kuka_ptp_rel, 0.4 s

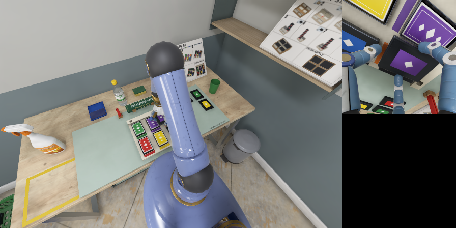R joints 2 34 -8 117 5 30 -13, 457 -65 68, -2 -3 -100, 100 2 -2, 74, tips 0 -42 147, 41 21 147, -42 23 147. Torso joints 545. Base. Camera 5 116 780, 52 -28 -81, -47 -88 0

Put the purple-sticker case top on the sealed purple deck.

PTP_REL {A1 -8.95, A2 0.96, A3 -0.78, A4 -1.18, A5 -0.18, A6 1.19, A7 9.16}
GRIP(59.5)
